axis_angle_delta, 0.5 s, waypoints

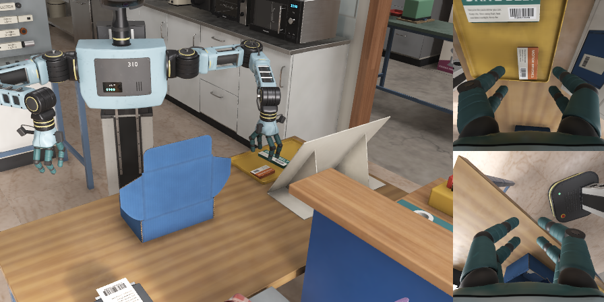R 420 -236 160, 0 0 -100, -94 34 0, 28, tips 19 -22 131, 19 22 131, -19 22 131, -19 -22 131. L 299 502 100, 0 -1 -100, 87 49 0, 72, tips 19 45 131, 19 -44 131, -19 -44 131, -19 44 131. Base. Camera 1788 33 890, -87 19 -45, 19 98 3

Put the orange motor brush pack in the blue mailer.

right position: 0.0 0.0 0.0; gripper: 2.8; thumb: 0.0 0.0 0.0; index: 0.0 0.0 0.0; middle: 0.0 0.0 0.0; ring: 0.0 0.0 0.0
left position: -0.1 -0.1 -8.6; rotation: 0.27 -0.90 0.34 0.1; gripper: 7.3; thumb: 0.0 0.0 0.0; index: 0.0 0.0 0.0; middle: 0.0 0.0 0.0; ring: 0.0 0.0 0.0
base: 0.0 0.0 0.0
